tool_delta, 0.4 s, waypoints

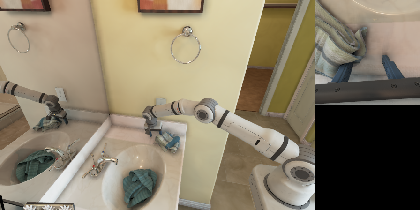R -11 785 914, 18 96 21, -97 14 20, 64. Camera 1694, 0 51 86, 100 0 0

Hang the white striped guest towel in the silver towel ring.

R502484506500500500478
